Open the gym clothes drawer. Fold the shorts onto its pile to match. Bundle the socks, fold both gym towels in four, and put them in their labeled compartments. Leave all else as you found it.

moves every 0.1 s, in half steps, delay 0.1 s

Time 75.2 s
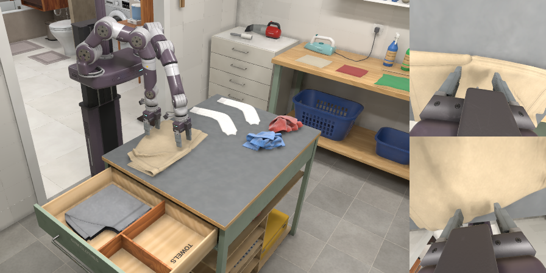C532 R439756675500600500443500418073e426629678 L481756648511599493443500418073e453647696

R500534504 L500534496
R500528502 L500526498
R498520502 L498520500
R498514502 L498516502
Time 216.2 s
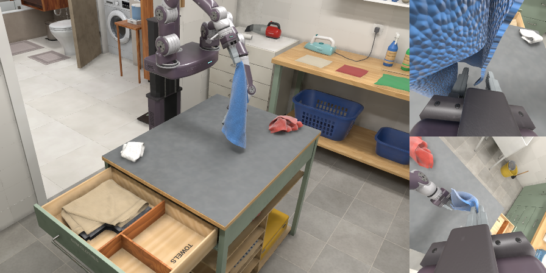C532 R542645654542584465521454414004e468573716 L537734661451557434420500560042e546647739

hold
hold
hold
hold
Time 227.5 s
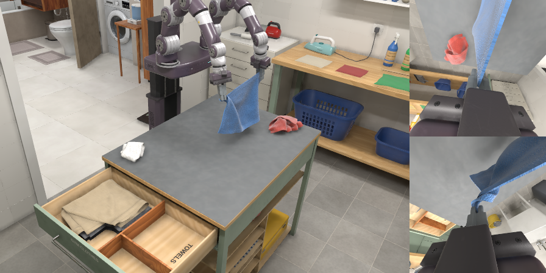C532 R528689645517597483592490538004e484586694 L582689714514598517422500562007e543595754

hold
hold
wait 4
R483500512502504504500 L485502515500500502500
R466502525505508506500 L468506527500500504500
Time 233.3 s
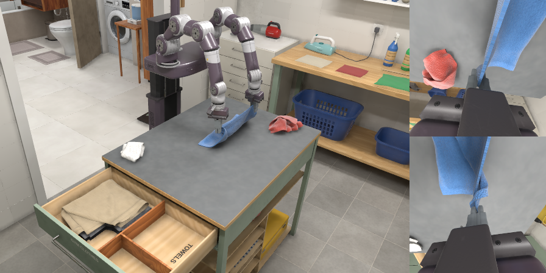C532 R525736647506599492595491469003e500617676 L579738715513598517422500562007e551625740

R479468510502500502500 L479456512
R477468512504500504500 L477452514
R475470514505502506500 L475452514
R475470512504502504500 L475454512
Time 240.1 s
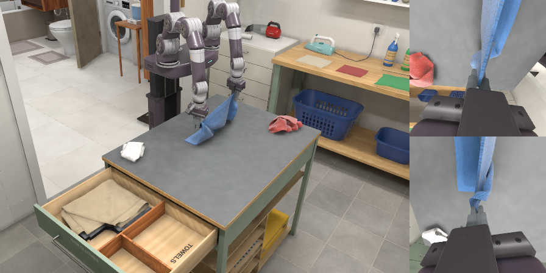C532 R498735654496600509593507463003e487612671 L551726721504598519421492561007e536608744

R523524484 L525530486496500500500
R521524484496504498500 L525528486
R521522484 L525526484496500498500
R519522484496504500500 L523526484
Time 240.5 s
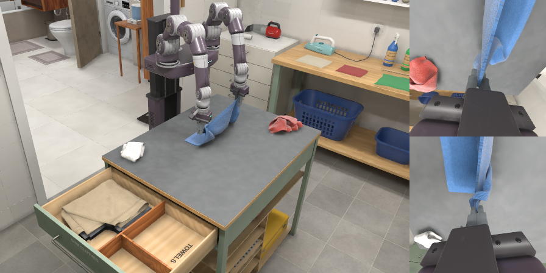C532 R502741650497600507592506461003e491618669 L557732718504598517421493561007e540615741

R519522484496504500500 L525528484496500500500
R519522484 L525528486494500501500
R519520486498504500500 L525528486
R519520486498504500500 L525526484496502498500
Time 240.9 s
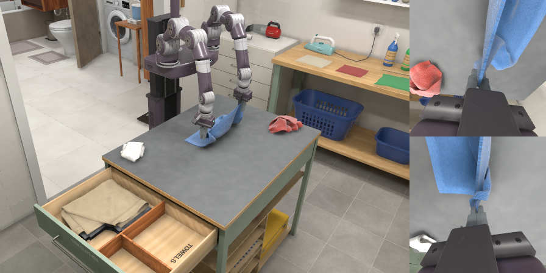C532 R507746646497600506591505459003e493624668 L561738714504599515421494561007e543621739

R519520486496504498500 L525526484496502498500
R517520486496504498500 L525526484494500499500
R517520486498504500500 L525526486494500501500
R517518486498504500500 L525526486
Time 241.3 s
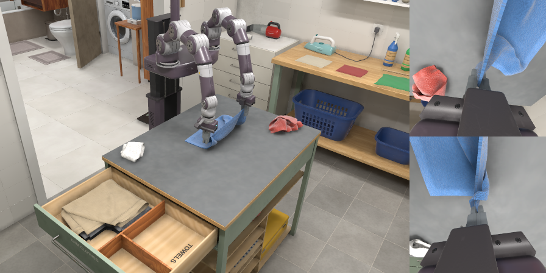C532 R510750643498600505590504457003e495629667 L566744710505599512421496562007e546627737

R517518486 L525526484496502500500
R515516487496504500500 L523526486494500499500
R513516489496504500500 L521524488494500499500
R513514489496504498500 L521522488
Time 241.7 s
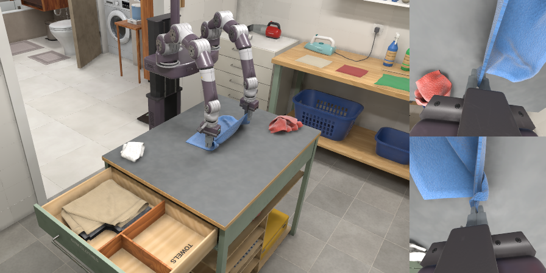C532 R514754640497600504589504455003e497634666 L571749706505599510422498562007e549634736

R513514491498504498500 L519520488496500500500
R511512491498504500500 L519520488494500499500
R511512491 L519520488
R509512491 L517520490
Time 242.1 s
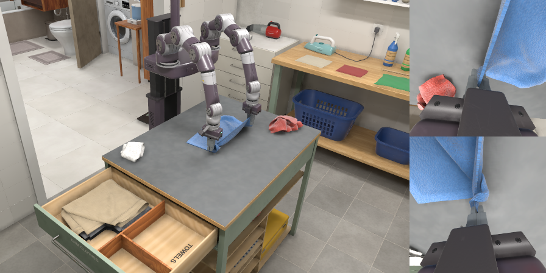C532 R516758638498600503588503453003e498638665 L575754703506600508422500562007e551640735

R509510491 L515518493
R507508493 L515516493498500502500
R509508493 L515516493
R508508495 L515514493496500500500
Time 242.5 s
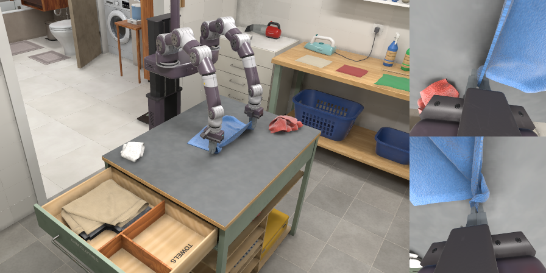C532 R518760636498600503588503453003e499642665 L578758700505600507422499562007e552646735

R507508493 L513514493
R506506495 L512514495
R504504496 L510510497
R502502498 L508506499
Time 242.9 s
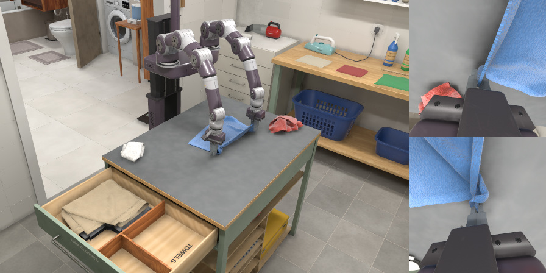C532 R520762635498600503588503453003e500645664 L580761699505600506422500562007e554650734

L504504500
hold
hold
L502498504
R498500500498502500510 L502498504498500502510
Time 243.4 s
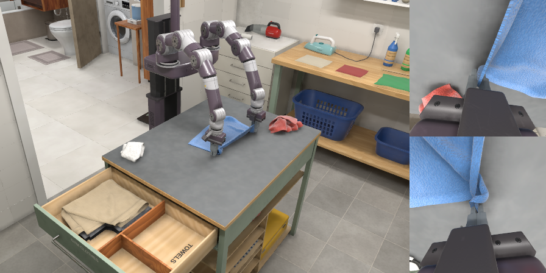C532 R520762634498600503588503453003e500646664 L580762698505600506422500562007e554652734

R500500500498502500506 L504498502498500502503
R502500500500500500511 L506498499498500500515
R504498500 L506498497
R502496498500500500515 L506500497500500500518
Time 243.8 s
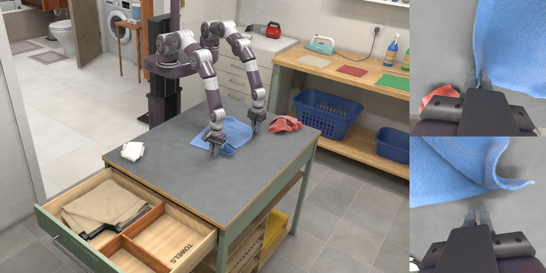C532 R520762634498600503588503452025e500646664 L581762698504600505422500562028e555652735

R502496498 L506500497
R502496498498500500503 L506496497
R502488496498502500500 L504486500496500498500
R500476496498506498504 L502476502492500499503
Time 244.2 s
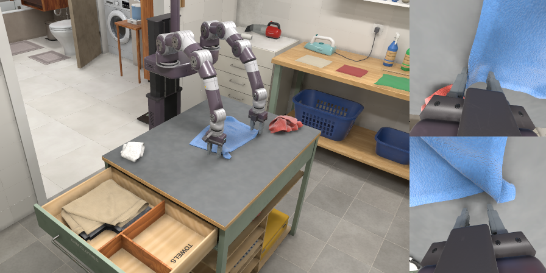C532 R521762633498600503588503452043e500646664 L583762696504600506422500562046e555654735

R499460494498506498500 L502460502492502499500
R497448494498506498503 L502448504492502499500
R498440496496506498500 L502442504490500499500
R498440498498506498500 L500442504492500501500
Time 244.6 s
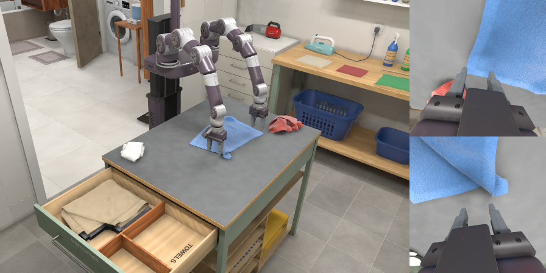C532 R521755631499600501586501449050e499640664 L583755696506600500422504563049e555645736

R498444502498506500500 L499446506
R495450507500506500500 L493450509500500502503
R491452513500506500500 L483452514
R486452521500506500503 L474452521502500504503
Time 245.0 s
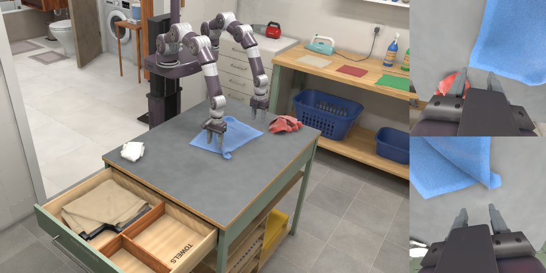C532 R520744631500600500584500445050e497629666 L583743697505600496422506562051e555633738

R481450528 L466452527
R479450532500504500500 L459452534502500504500
R474450539502506502500 L451452539502500504500
R472450545502506502500 L446452541504500504500
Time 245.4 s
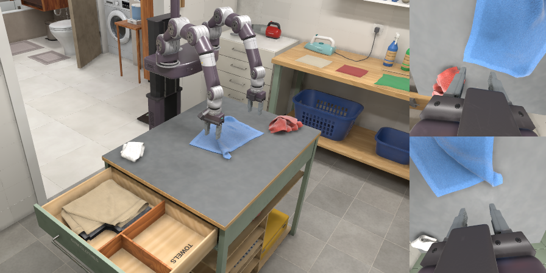C532 R517734636501600499582499442053e494618670 L577734702503600497422504562054e551622741

R468452549500506500500 L442452546504500504500
R469454551500506500503 L440454546502500504503
R472460545 L447464539502500504500
R481472532 L461474530
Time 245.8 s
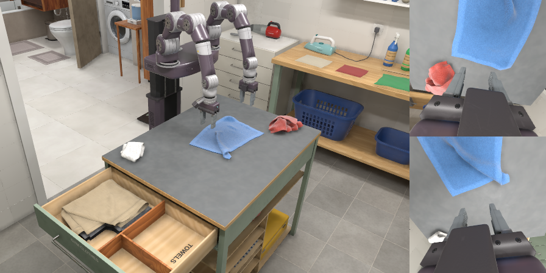C532 R511724645501600499579499439054e490606676 L565724710502600499422502563057e544609746

R492486517 L479486516
hold
hold
R498498502500502500500
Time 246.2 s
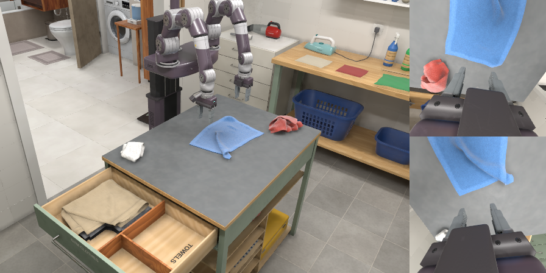C532 R508720649500600500579500438056e488602679 L560720714501600500422501562057e542605749

hold
R498498504500500500500
hold
hold
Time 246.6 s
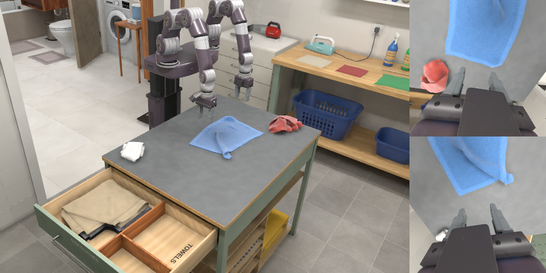C532 R508720649500600500578500438056e488602679 L560720714500600500422500562057e542605749

hold
hold
hold
R501496506
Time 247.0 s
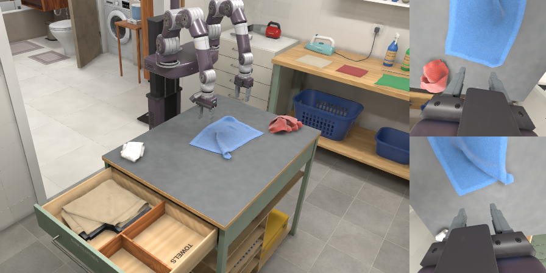C532 R508720649500600500578500438056e488603679 L560720714500600500422500562057e542605749

hold
R500498504
hold
hold
R508514501500498500500 L502516504
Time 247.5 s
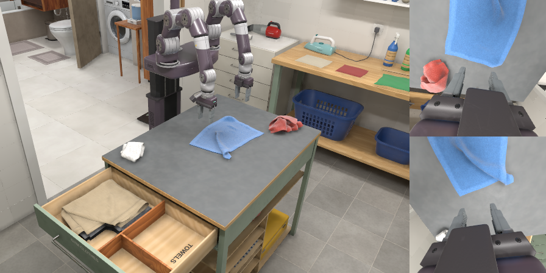C532 R508720649500600500578500438056e488602679 L560720714500600500422500562057e542605749

R518534502500494500497 L505534506500502500497
R528552503500492500500 L509552507500504500500
R534562503498490500497 L511564509500506500500
R532566503498488498500 L509568509500506500500
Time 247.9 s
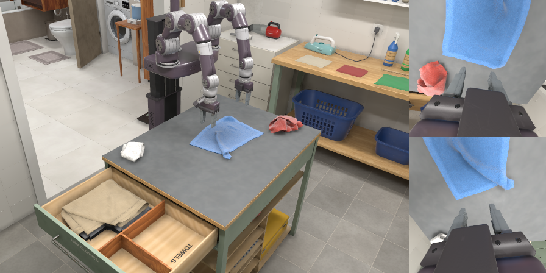C532 R513729649500600500581501441050e492608677 L561729715500600500423500564054e544610746

R530564503500488498500 L507564509498504500496
R526558502500488498500 L505558508498504500500
R522554502498488500496 L505556508498506498500
R518552502498488498500 L503554506500506498500
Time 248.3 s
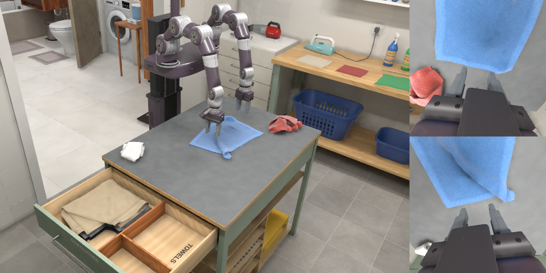C532 R519742650500600500586500449046e499620674 L563742716500600500426500567050e548621743

R516550502500490498500 L502550504500504500500
R512548501 L500548502
R508546501 L500546502
R506542501 L498542502
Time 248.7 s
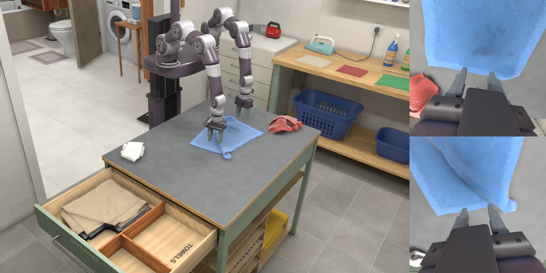C532 R522754650500600501589500454046e503631672 L563754716500600500427499569050e550631740

R504538502 L498538502
R504532502 L500532502
R502526502498498500500 L500528502
R500520500 L500522502
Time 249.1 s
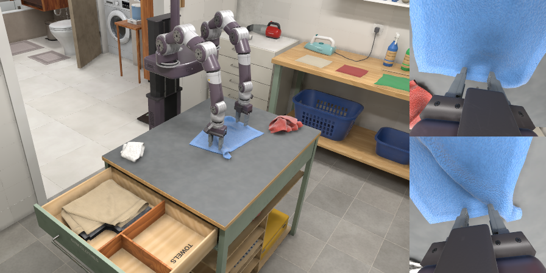C532 R523762649500600500589500454046e504639671 L563762716500600500427500569050e550638739

R500516502 L498516504
R500510502 L498508502
R498510502 L500506502500502500497
hold
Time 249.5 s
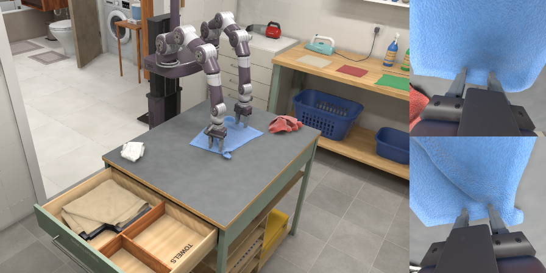C532 R523764649501600499589499454046e505642671 L563765716500600500427500569050e551642738

L500504502500500500500
hold
hold
hold
hold
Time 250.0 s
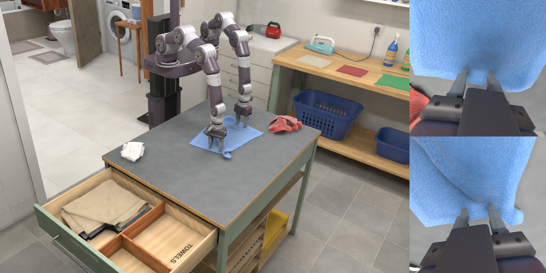C532 R523764649501600499589499454045e505642671 L563765717500600500428500569047e551642738

R498506502
R498504502
hold
hold
R498506502500502502493 L500504502500500500494
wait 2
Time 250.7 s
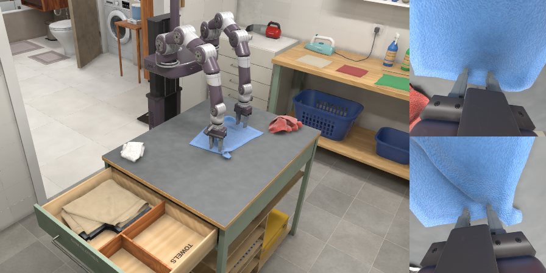C532 R524764649501600499589498454039e505642671 L563765716500600500428500569041e551642738

hold
R496504504502500504494 L500504502500500500493
hold
R494506505500500502494 L498504502500500500493
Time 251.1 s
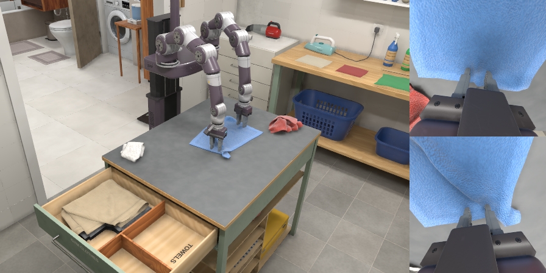C532 R524764649501600500589499454033e505642671 L563765716500600500428500569034e551642738

hold
R494506505500500502493 L498504502500500500493
R494506505
R494504505502498504493 L498504502500500500493
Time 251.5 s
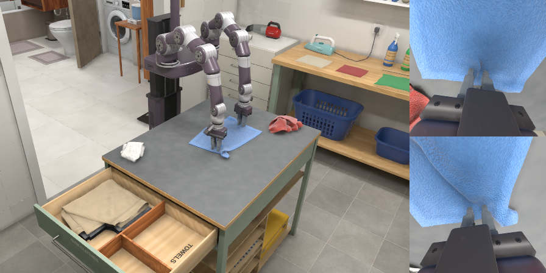C532 R524764649502600499589498454020e505642671 L563765716500600500428500569021e551642738

hold
R494506505502500504486 L498504502500500500493
L498504502500500500493
R495506507500500502500
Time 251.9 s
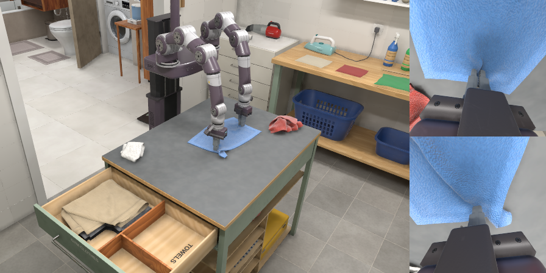C532 R524764649501600500589499454000e505642671 L563765716500600500428500569007e551642738

hold
hold
hold
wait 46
R495500507500500502510
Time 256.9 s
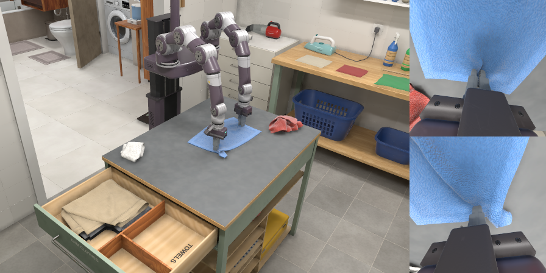C532 R524764649501600499589499454000e505642671 L563765716500600500428500569007e551642738

R495496507500500502508
R496488502
R496482502502500502508
R496478500
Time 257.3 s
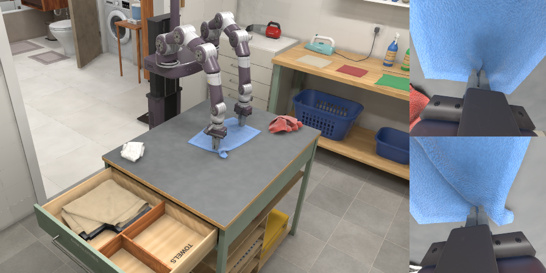C532 R523763649500600499589499454006e505641671 L563765716500600500428500569007e551642738

R498476500500500500512
R494476501
R492476501500500500512
R486476501
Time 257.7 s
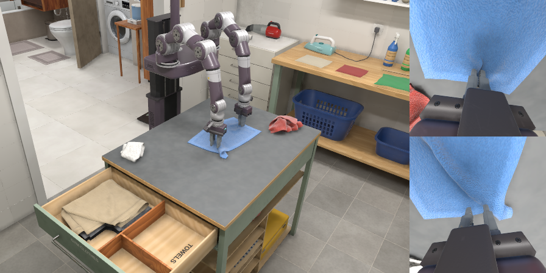C532 R523758649500600500589500454026e504637671 L563765716500600500428500569007e551642738

R486476499500500500506
R486482501
R490486501
R494492503
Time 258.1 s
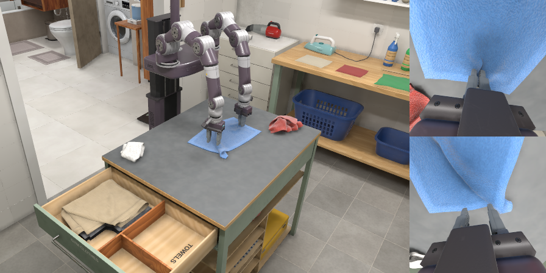C532 R520754649500600500589500454044e502632671 L563765716500600500428500569007e551642738

hold
hold
hold
R496508500500502500500
R492518499500504500496
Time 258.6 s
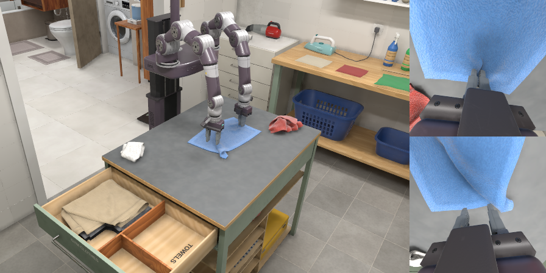C532 R519753649500600500589500454044e501631671 L563765716500600500428500569007e551642738

R488528497500508500500
R488530499500508500495
R490528501498508500500
R494524501498508500500
